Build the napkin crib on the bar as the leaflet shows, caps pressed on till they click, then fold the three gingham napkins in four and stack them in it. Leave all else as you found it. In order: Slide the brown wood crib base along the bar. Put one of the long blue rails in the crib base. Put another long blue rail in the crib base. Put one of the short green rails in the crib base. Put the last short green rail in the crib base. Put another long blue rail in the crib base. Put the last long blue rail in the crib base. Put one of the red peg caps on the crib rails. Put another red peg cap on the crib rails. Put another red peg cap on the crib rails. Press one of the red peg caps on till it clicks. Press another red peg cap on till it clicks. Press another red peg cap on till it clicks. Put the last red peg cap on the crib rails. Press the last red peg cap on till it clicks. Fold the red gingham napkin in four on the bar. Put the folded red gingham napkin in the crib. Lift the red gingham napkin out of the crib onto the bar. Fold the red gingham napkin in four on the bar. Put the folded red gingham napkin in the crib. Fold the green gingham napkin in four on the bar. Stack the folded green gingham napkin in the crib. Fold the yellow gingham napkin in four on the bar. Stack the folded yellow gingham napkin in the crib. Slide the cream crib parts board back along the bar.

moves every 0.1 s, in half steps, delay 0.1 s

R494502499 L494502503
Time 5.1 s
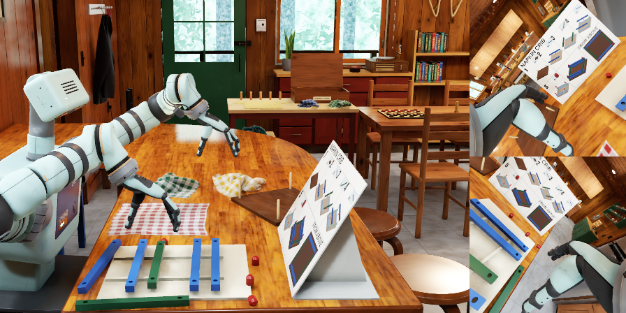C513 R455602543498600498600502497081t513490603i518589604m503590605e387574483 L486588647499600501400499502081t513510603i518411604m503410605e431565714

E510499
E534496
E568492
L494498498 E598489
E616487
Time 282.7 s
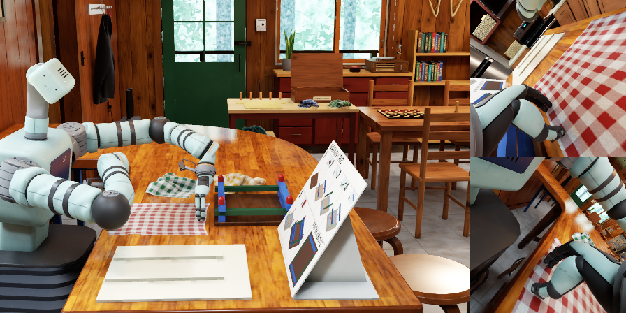C513 R409643678500600500500500600040t513513604i518565605m504566605e417605584 L472642679500600500499500600039t513487604i517435605m504435605e424593761

R494506501 L484504496
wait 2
L486504496
R494506503
hold
Rt500500501 Lm500499500
Li501499500
hold
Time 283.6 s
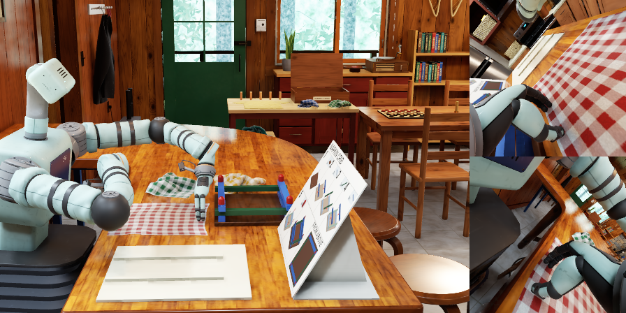C513 R409643678500600500500500600040t512513604i518566605m504566605e417605584 L472643679500600500499500600039t513487604i517435605m504435605e425593761

hold
Rt501501500i500499500m500499500 Lt500499500i500501500m500501500
Rt500505500i500495500m500495500 Lt500495500i500505500m500505500
R496506501
R496504503i500495500m500495500 L488504497i500505500m500505500
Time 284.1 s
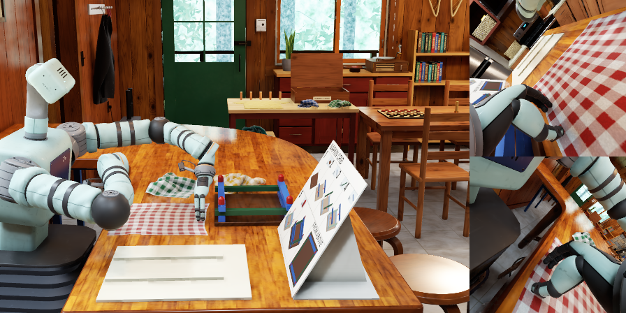C513 R409643678500600500500500600037t512514605i518563605m504563605e417605584 L472643679500600500499500600036t512485604i518437605m504437605e425593761

Rt500506500i500495500m500495500 Lt500496500i500505500m500505500
Ri500495500m500495500 Lt500496500i500505500
Rt500506499i500495500m500495500 Lt500496500i500505500m500505500
R494506503t500506499i500495500m500495500 Lt500495500i500505500m500505500
Rt500506500i500495500m500495500 Lt500495500i500505500m500505500
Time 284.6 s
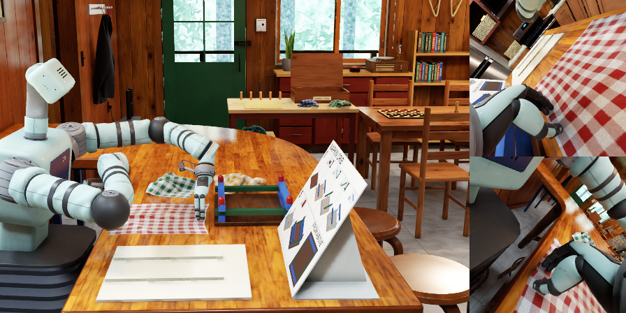C513 R409643678500600500500500600024t512519605i518556605m504556605e417605584 L472643678500600500499500600026t512481605i518443605m504444605e425593761

Ri500495500m500495500 Lt500494500i500505500m500505500
Rt501504500i500495500m500495500 L488504497t500494500i500505500m500505500
Rt501506500i500495500m500495500 Lt500494500i500506500m500505500
Rt501507500i500495500m500495500 Lt500494500i500506500m500505500
Ri500495500m500495500 Lt500493500i500506500m500505500
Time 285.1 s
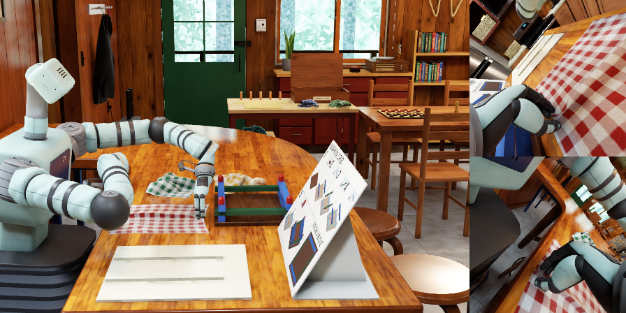C513 R409643678500600500500500600012t512524605i517549605m504548605e417605584 L471643678500600500499500600012t512475605i518449606m504451605e425593761

Rt500507500i500494500m500495500 Lt500493499i500507499m500505500
Rt500507500i500494500m500495500 Lt500493499i500507499m500505500
Rt500508499i500493498m500495499 Lt500494500i500507499m500505500
Rt501503499m500495500 Lt500495500m500505500
R496506503t502511497i499494498m500497499 Lt500494500i500505499m500505500
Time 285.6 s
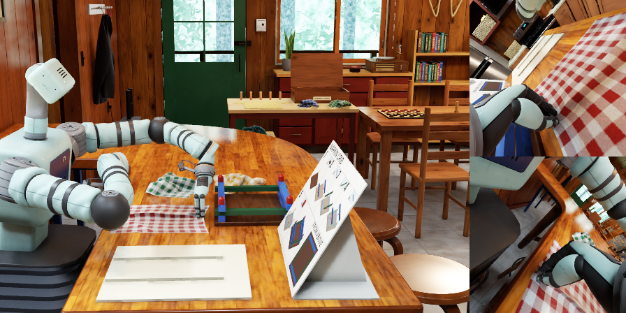C513 R409643678500600500500500600000t512530605i518542605m504542605e417605584 L471642678500600500499500600000t513468605i518457606m504458606e425593761

Rt503522492i499488495m500494497 Lt500494499i499503499m500502499
Rt504531485i498482491m501492494 L490504497t502483494i498511496m500505497
Rt505532484i499481490m501491494 Lt503472487i497518491m501508495
Lt504468483i497522488m501510494
Lt504472485i497519490m502508495
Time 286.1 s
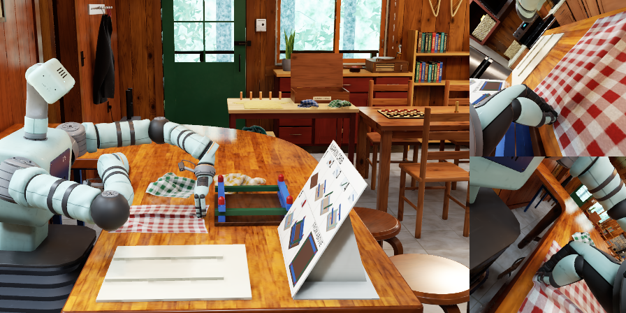C513 R409643678500600500500500600000t511532605i517540605m503540605e417605584 L472643678500600500500500600000t511460604i518461604m502462604e425593761

Rt505530485 Lt505476487
L486502498t505476487
L486504498
L486504496
hold
hold
L486506496
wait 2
L486504498
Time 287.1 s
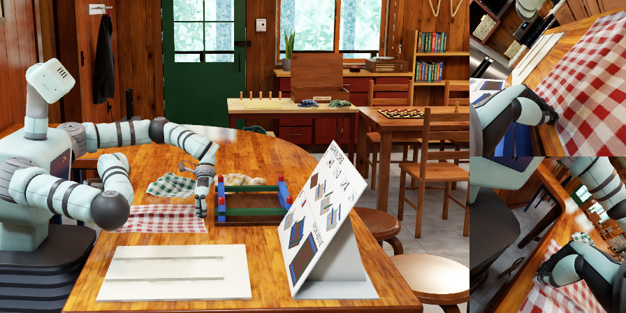C513 R409643678500600500499500600000t512532605i518540605m503540605e417605584 L472643678500600500499500600000t511458603i518463604m502462604e425594761

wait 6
L488500497t505478488i497514492m502508496
L488494497t503492496i499502499m501499499
L488484497t502515502i501485502m500482502
L486478496t501529502i500474501m500472501
L484480498502502500500t502528502i500475501m499474502
L480482497t501520501i499483500m501486500
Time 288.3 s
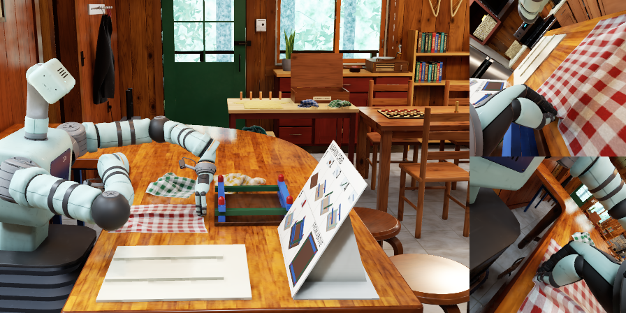C513 R409643678500600500500500600000t512532605i518540605m503540605e417605584 L472640679500600500499500600005t512468604i519451606m503448606e424592761

L474486499i499492499m501495499
L468494502500502500500t500504500
L468498502i500499500
L469500502
L471504502
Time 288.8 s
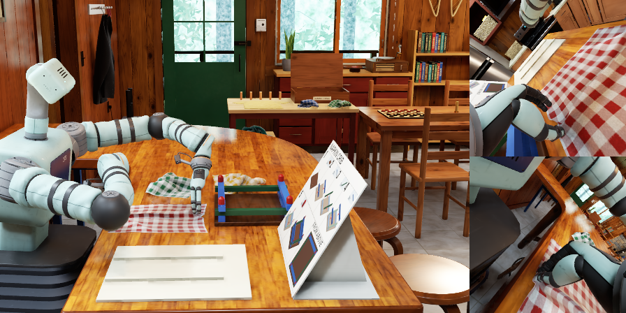C513 R409643678500600500499500600000t512532605i518540605m503540605e417605584 L468637679500600500499500600041t513487605i518433605m503434605e423590763

L474508501500500500500
L482514502
L490522501
L494522499
L496518500
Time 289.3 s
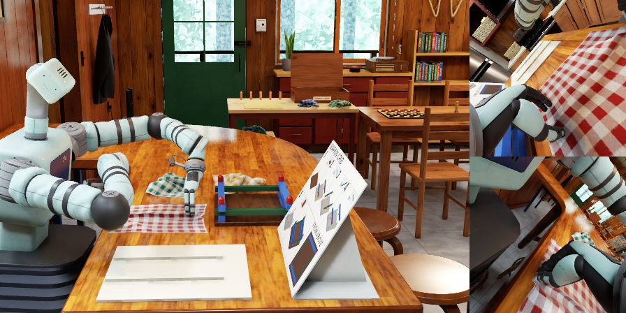C513 R409643678500600500499500600000t512532605i518540605m503540605e417605584 L464640680500600500499500600042t513488605i518434605m503433605e422591766

L498512502
L496508501
hold
L496502499
hold
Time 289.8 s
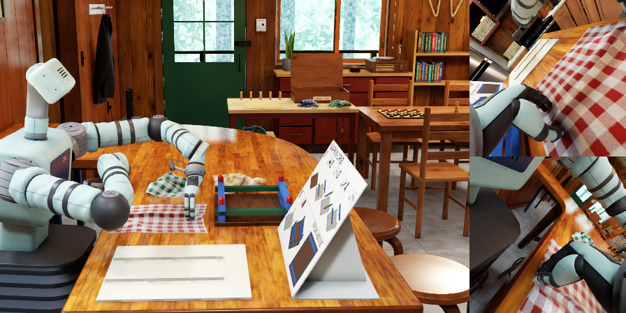C513 R409643678500600500499500600000t512532605i518540605m503540605e417605584 L464643680500600500499500600042t513488605i518434605m503434605e423593766

Lt500500499
hold
L496504499
hold
Li500499500
hold
Lt500500501
Lm500499501
hold
L496506501
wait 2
Lt500497500i500503500m500502500
L496504500t500495500i500505500m500505500
Li500505500
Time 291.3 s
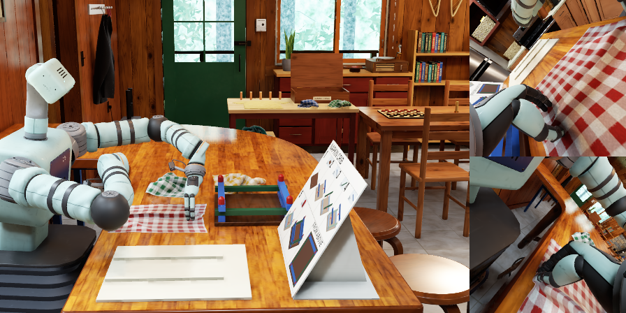C513 R409643678500600500499500600000t512532605i518540605m503540605e417605584 L464643680500600500499500600040t513487605i518434605m504434605e423593766

Lt500495500i500505500m500505500
Lt500495500i500505500m500505500
Lt500495500i500505500m500505500
Lt500494500i500505500m500505500
Lt500494500i500506500m500505500
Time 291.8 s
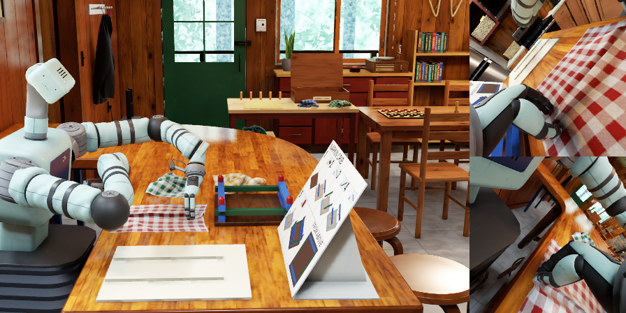C513 R409643678500600500499500600000t512532605i518540605m503540605e417605584 L464643680500600500499500600028t513483605i518442605m504442605e423593766

Lt500493499i500506500m500505500
L496504499t500493499i500506500m500505500
Lt500493500i500506500m500505500
Li500506500m500505500
Lt500496500i500506500m500505500
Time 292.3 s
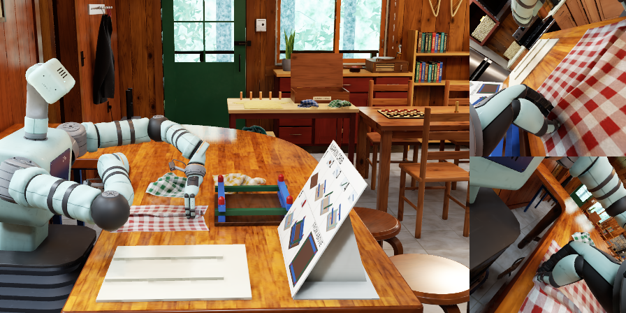C513 R409643678500600500500500600000t512532605i518540605m503540605e417605584 L464643680500600500499500600012t513474605i518450606m504450605e423593766

Lt500494500i500507500m500505500
Lt500493499i500507499m500505500
Lt500493500i500508498m500505500
Lt500493500m500506500
Lt500498499m500506499
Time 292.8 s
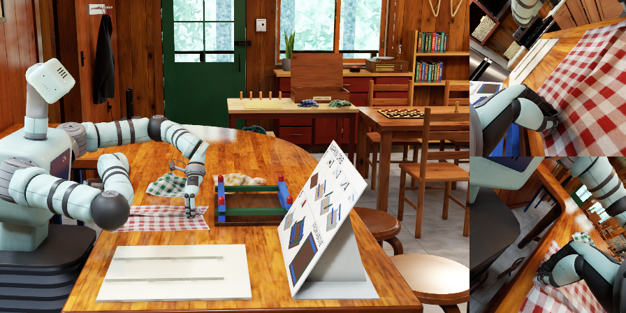C513 R409643678500600500499500600000t512532605i518540605m503540605e417605584 L464642680500600500499500600001t513470606i519457606m504456606e423593766

L496504501t501489496i498507497m500504498
Lt502478492i497514494m501507496
Lt504468486i497520490m501510494
Lt504467484i496521489
hold
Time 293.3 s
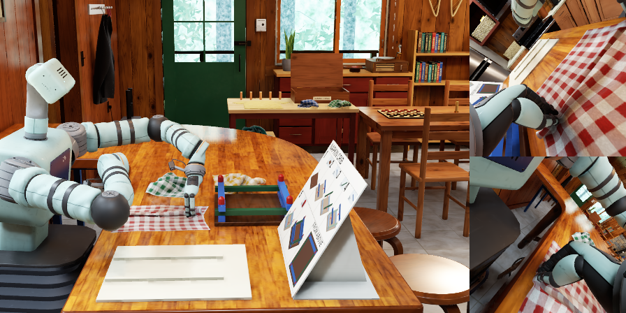C513 R409643678500600500499500600000t512532605i518540605m503540605e417605584 L464642680500600500499500600000t512468605i519458606m504460605e423593766

Lm501510494
hold
hold
hold
L498506500
Li496521489
L496504499
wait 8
R494494503 L498492500
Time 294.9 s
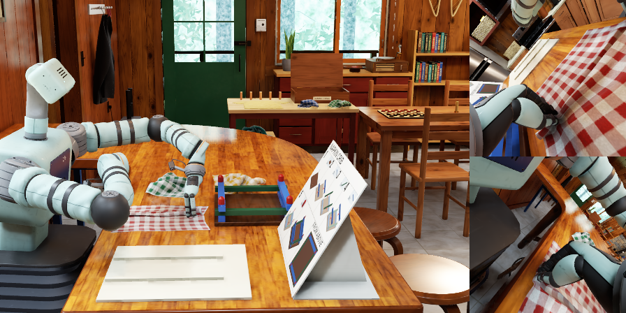C513 R409643678500600500499500600000t512532605i518540605m503540605e417605584 L464642680500600500499500600000t512468605i518458605m503460605e423593766

R494480503 L498480500
R494464503 L498464500
R494454503 L496454500
R494450503 L496450500
R493452505 L496450501
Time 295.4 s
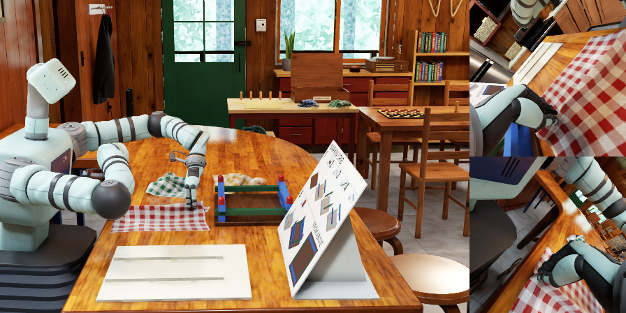C513 R409634678500600500500500600000t512532605i518540605m503540605e418598584 L465634680500600500499500600000t512468605i518458605m503460605e422589766

R495452509 L496452503
R494454513 L497454508
R495456522 L498456516
R494458530 L497460524
R496460532 L495462526
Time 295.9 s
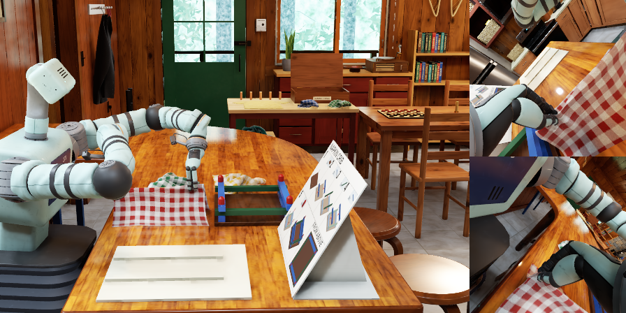C513 R409621681500600500499500600000t512532605i518540605m503540605e418587587 L465621683500600500499500600000t512468605i518458605m503460605e421583767

R494460533 L495460526e509498479
R494460531 L495460526e509492477
R494462530500498498500 L495462524e511496475
R495466526 L493468521e515506474
R495470524 L494474517
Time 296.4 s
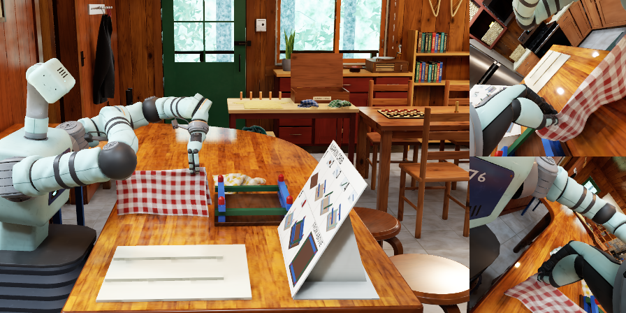C513 R409610689500600500499500600000t512532605i518540605m503540605e420578595 L466610690500600500498500600000t512468605i518458605m503460605e417577770

R496478518 L493480511
R495488511 L491488505
R493494505 L492496501
hold
hold
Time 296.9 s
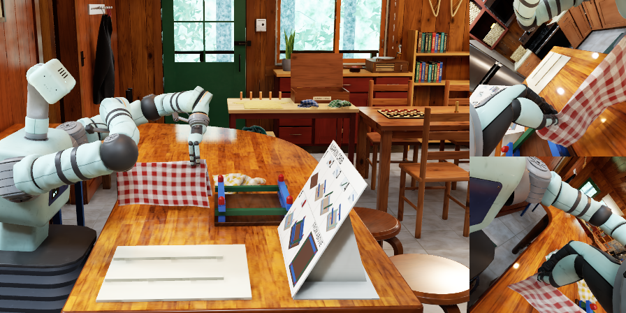C513 R409606692500600500498500600000t512532605i518540605m503540605e420574600 L466606694500600500498500600000t512468605i518458605m503460605e416575772

hold
hold
hold
L491502495
hold
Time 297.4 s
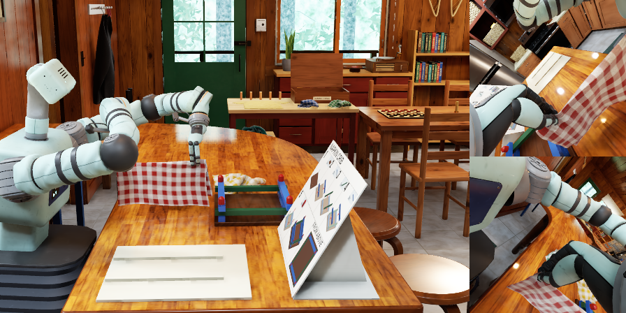C513 R409606692500600500498500600000t512532605i518540605m503540605e420574600 L467606694500600500498500600000t512468605i518458605m503460605e416575772

hold
hold
hold
hold
hold
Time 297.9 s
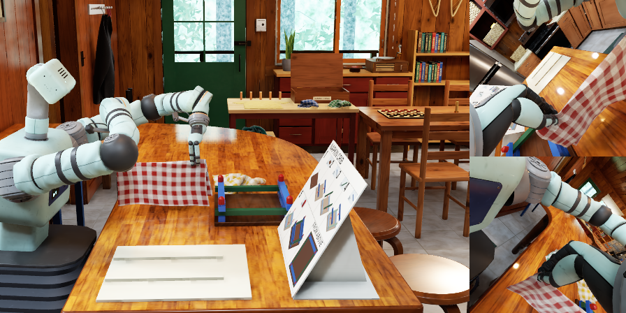C513 R409606692500600500498500600000t512532605i518540605m503540605e420574600 L466606693500600500498500600000t512468605i518458605m503460605e416575772

hold
hold
hold
hold
hold
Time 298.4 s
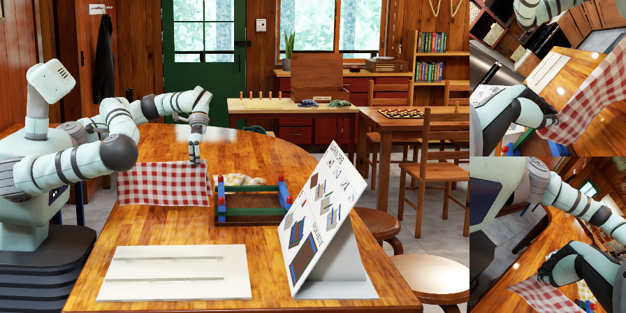C513 R409606692500600500498500600000t512532605i518540605m503540605e420574600 L466606693500600500498500600000t512468605i518458605m503460605e416575772

hold
R496512500 L491514495
R496524498 L491526493
R497534494500502500500 L491536489
R500540488 L490540483
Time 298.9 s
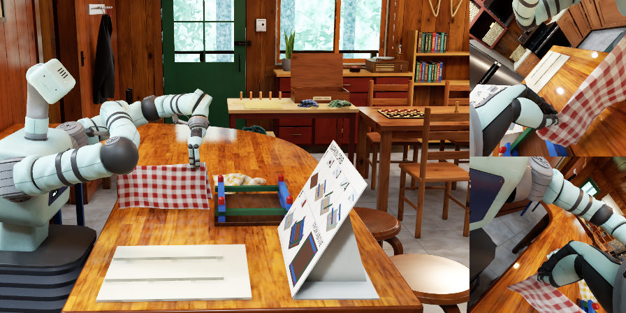C513 R410609692500600500499500600000t512532605i518540605m503540605e420575599 L466609693500600500498500600000t512468605i518458605m503460605e416576772

R497538479 L491540475
R494534471 L492536467500502498500
R494532469 L493530463
R494530469 L493530463
R494530469 L492530465
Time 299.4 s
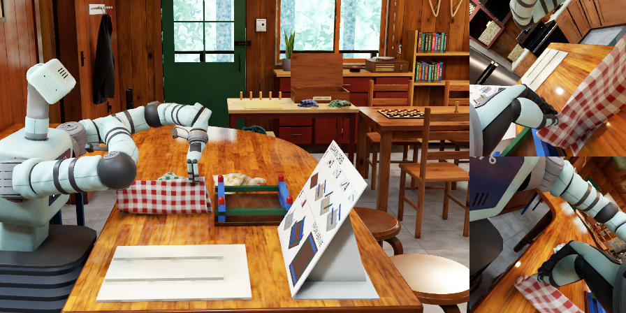C513 R410619685500600500499500600000t512532605i518540605m503540605e420583592 L466619685500600500499500600000t512468605i518458605m503460605e419581769

R494530471 L492530467
R494530471 L492530467
R494530469 L494530467
R494530469 L494530467e525530443
R494530469 L492530465
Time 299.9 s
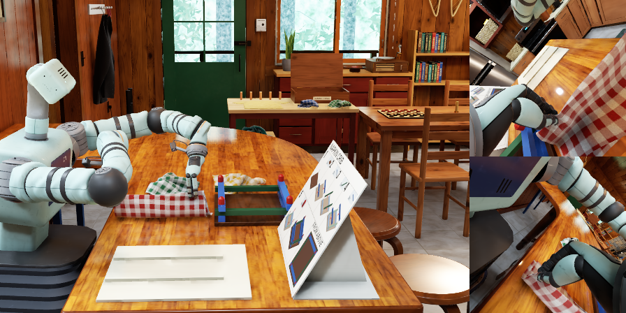C513 R410627676500600500499500600000t512532605i518540605m503540605e416590582 L466627676500600500499500600000t512468605i518458605m503460605e423585763

R492528469 L492528465
R494528469e478548467 L492528465
R494528469 L493526463
R494528467 L493526463
R494526467 L492526465
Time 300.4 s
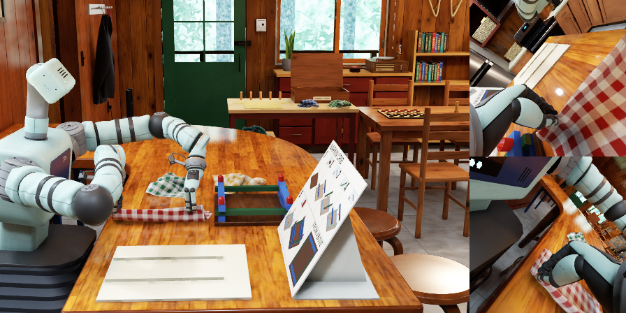C513 R409635666500600500499500600000t512532605i518540605m503540605e410597572 L465635666500600500499500600000t512468605i518458605m503460605e426588755

R494524467 L492524465
R494520471 L492520467
R495516477 L489514472
R496512483 L490510481
R495508491498500502500 L492506487
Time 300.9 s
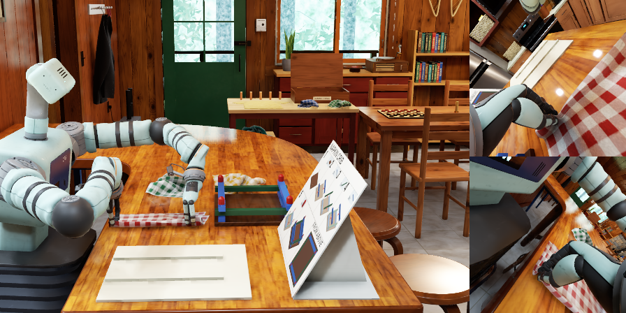C513 R409640657500600500499500600000t512532605i518540605m503540605e401601562 L465641657500600500499500600000t512468605i518458605m503460605e428591747

R494504499
R496502503
hold
hold
hold
hold
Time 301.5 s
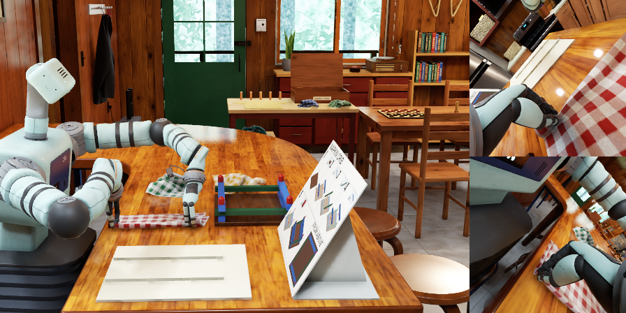C513 R409641656499600500499500600000t512532605i518540605m503540605e399601561 L465641656500600500499500600000t512468605i518458605m503460605e428592745

hold
R495500505 L492500503500502500500
hold
L490500501
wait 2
R495502505500500498500t504527487i498485492m501494496 Lt504472487i497518491m502507496
Rt502511495i499501500m501504499 Lt502488495i499504498m501496499
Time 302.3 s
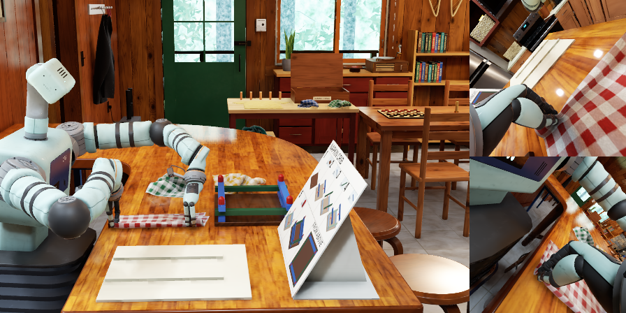C513 R409641656499600500499500600000t512532605i518540605m503540605e399601561 L465641657500600500499500600000t512468605i518458605m503460605e428592745

Rt501492499i500513501m500516501 Lt501508499i500487500m500487500
Rt501485500i500519500m500519501 Lt500515499i500483500m499484500
Rt501482501i500519499 Lt500518500i499482500m499487500
R494500503t500489501i500511500 Lt500511500i499489500m499490500
Rt500496500i500504500 Lt500504500i499496500
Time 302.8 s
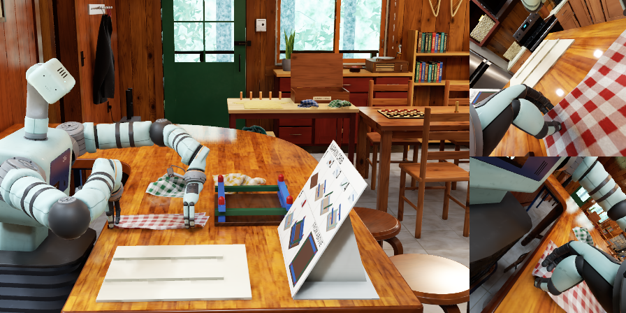C513 R409641656500600500499500600027t513520604i518560605m503559606e399602561 L465641657500600500499500600026t513481604i518441606m504443605e428592745

Lm500497500
Ri500499500
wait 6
R493500505
hold
hold
R496482503t500497500i500503500m500503500 L488482500t500502500i500497500m500497500
R498462504t500495500i500505500m500505500 L490462503t500505500i500495500m500495500
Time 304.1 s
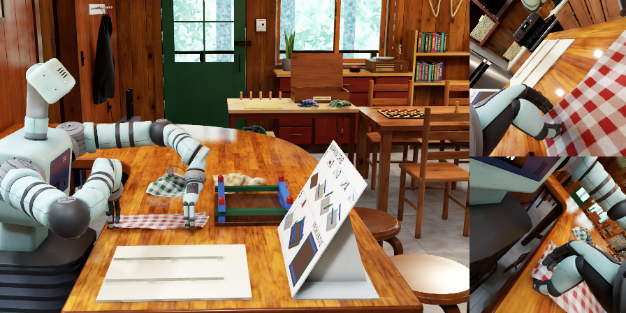C513 R409641656500600500499500600030t513518604i518561605m503561606e399601561 L465641657500600500499500600031t513482604i517439606m503439605e428592745

R506452503500508498500 L489452511502494498500
R516452500500518498500 L487452523502486498500t500503500
R522464499500526500500 L484464532500478498500e497484510
R525480497500528500500 L481480538500474500500e494486519
R523486497500530500500 L483488542500474500500
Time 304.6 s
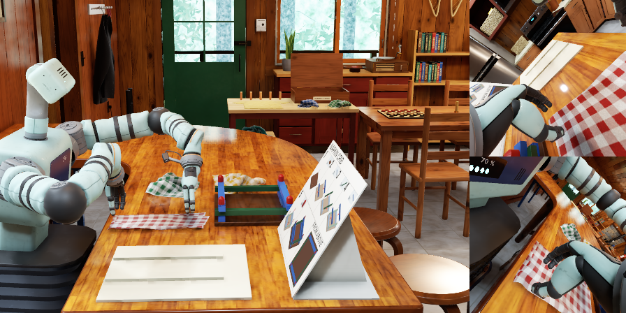C513 R413630655500600500513500599040t512513604i518565605m503566606e398592560 L464630662500600500486500599040t512487604i517434606m503434605e426583751

R523488497500530500500 L485488542500474500500
R521488497500530500500 L485488542502472500500
R521486497500530498500 L485488540502472500500
R519486494500528498500 L483488540500472500500
R519488496500528500500 L483488540500472500500
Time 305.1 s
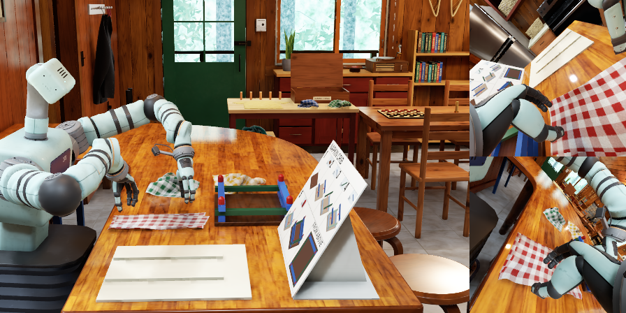C513 R420626653500600500540500592040t512513604i518565605m503566606e395588559 L461626673500600500461500592040t512487604i517434606m503434605e420574762

R521488497500530500500 L483488540502474500500
R521486497500530498500 L485490540502474500500
R519486496500528500500 L485490540502472500500
R521486497500528500500 L483488540502472500500
R521486497498528500500 L483488540500472500500
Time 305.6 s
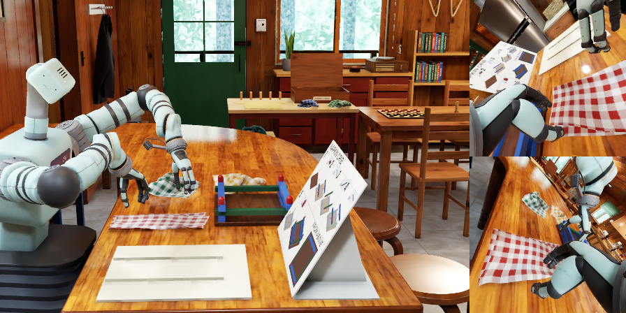C513 R427623651500600500564500577040t512513604i518565605m503566606e395583559 L458623685500600500439500579040t512487604i517434606m503434605e413567771

R519486496498528498500 L483488540500472500500
R519486496500528498500 L483488540502474500500e496496503
R519488496500528500500 L483490538502474500500e496494501
R515488496500526500500 L486490534500476500500
R512490498500522500500 L488492529502480500500
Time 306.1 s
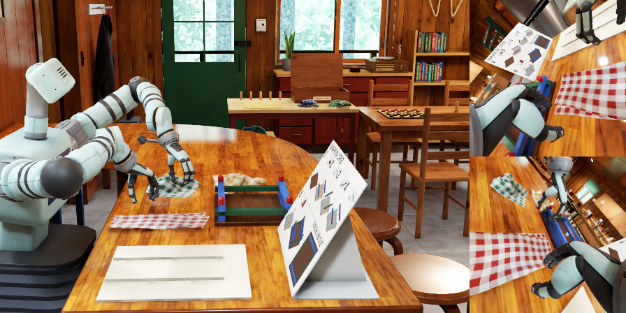C513 R434620649500600500582500557040t512513604i518565605m503566606e396579561 L455620696500600500421500561040t512487604i517434606m503434605e404561778

R508492499500516498500 L489494521502486500500
R504494500500510498500 L490498513500490500500
R500496502500504500500
R496498501 L494500501
L494500499
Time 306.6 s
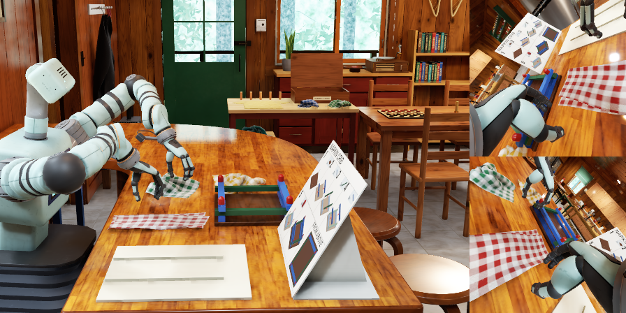C513 R437618648500600500588500548040t512513604i518565605m503566606e397577563 L454618700500600500415500552040t512487604i517434606m503434605e400559781

hold
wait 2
R496498503 L492502497
R496496503
hold
R496498503
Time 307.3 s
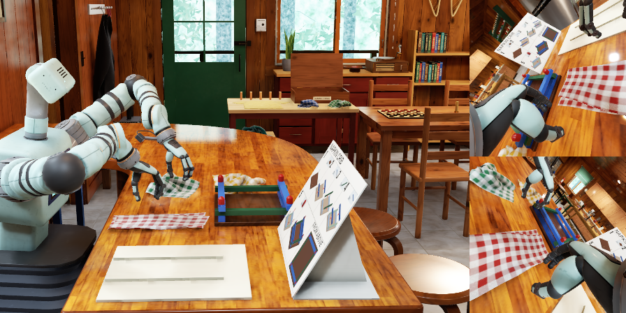C513 R437618648500600500588500548040t512513604i518565605m503566606e397577563 L453619700500600500415500552040t512487604i517434606m503434605e401559781

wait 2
L499502494500506498500
L502504488499512496500
L506506483497518494500
L508508481495522491500
L509510479495524489500
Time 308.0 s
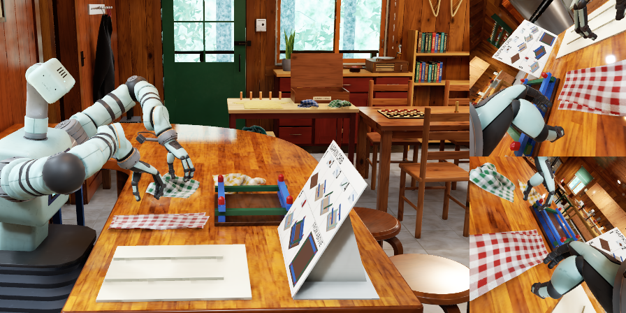C513 R437618648500600500588500548040t512513604i518565605m503566606e397577563 L455619698503600499420503559040t512487604i517434606m503434605e402561781

L509510479495524489500
L509510479495524489500
L509510479495524491500
L507510477493524491500
L509510477493524489500
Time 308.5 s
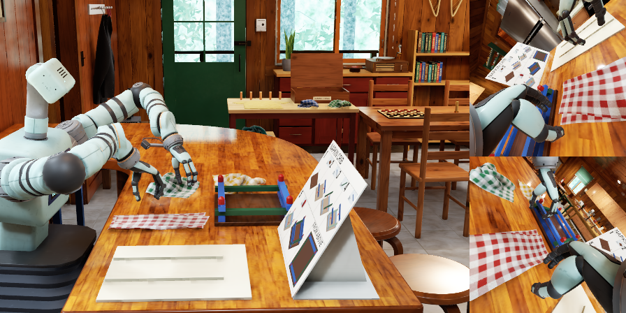C513 R437618648500600500588500548040t512513604i518565605m503566606e397577563 L459621692511599493436513576040t512487604i517434606m503434605e406567781

L509512479495524489500
L509512479495524489500
L507510479495524489500
L507510479495524489500
L509510479495524489500
